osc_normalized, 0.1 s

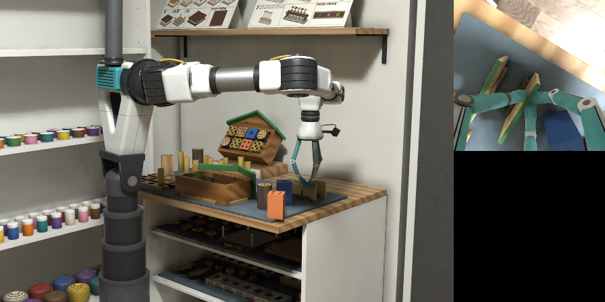R 514 -306 908, 0 0 -100, -99 -17 0, 1, tips 0 -8 199, 3 5 199, -4 4 198. Base. Camera -899 -1743 1370, 59 79 -18, 80 -60 0

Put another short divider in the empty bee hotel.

[-0.003, 0.009, 0.091, 0.000, 0.000, 0.071, 0.65, 0.000, 0.000, 0.000, 0.000, 0.000, 0.000, 0.000, 0.000, 0.000, 0.000, 0.000, 0.000]
